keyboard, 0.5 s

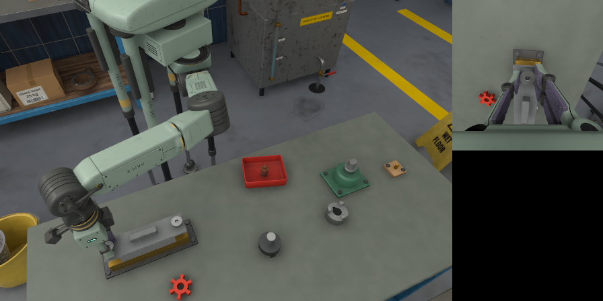R -308 715 302, 0 100 0, -43 0 90, 26. Base. Camera 1670, -2 77 64, 100 2 0

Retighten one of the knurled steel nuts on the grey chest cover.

> s1 e55 x12
